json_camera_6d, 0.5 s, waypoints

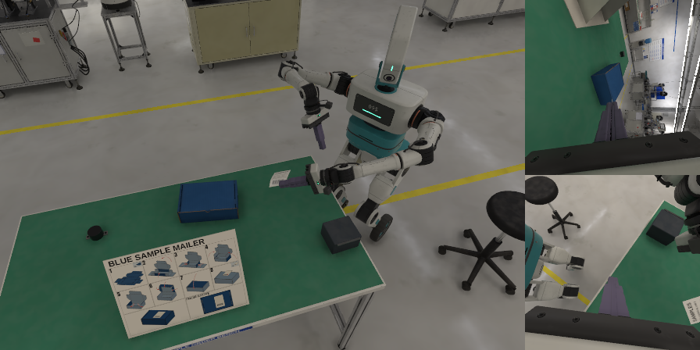R 271 -130 1495, 30 85 44, -73 50 -47, 0. L 82 38 1361, -91 16 38, -38 -68 -63, 0. Base. Camera 1182, -1 -69 -72
{"right": {"position": [0.271, -0.130, 1.495], "rotation": [0.616, 0.175, -0.768, -0.727, 0.502, -0.469], "gripper": 0.000}, "left": {"position": [0.082, 0.038, 1.361], "rotation": [-0.160, 0.717, -0.679, -0.380, -0.679, -0.628], "gripper": 0.000}, "base": [0.000, 0.000, 0.000]}

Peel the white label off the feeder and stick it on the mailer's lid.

{"right": {"position": [0.271, -0.131, 1.495], "rotation": [0.617, 0.175, -0.767, -0.726, 0.503, -0.469], "gripper": 0.001}, "left": {"position": [0.082, 0.037, 1.361], "rotation": [-0.158, 0.716, -0.680, -0.380, -0.679, -0.628], "gripper": 0.000}, "base": [-0.018, 0.003, -0.301]}
